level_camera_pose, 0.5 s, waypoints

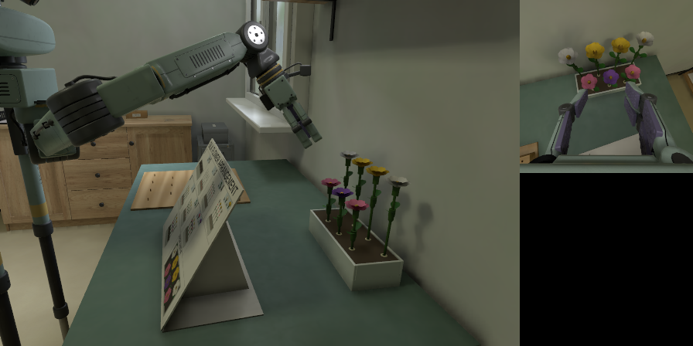R 117 153 777, 58 81 -3, -5 0 -100, 61. Base. Camera 465, 1 31 95, 100 -2 0
R529538444558581497495500400061 B500500500

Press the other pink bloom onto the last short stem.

done
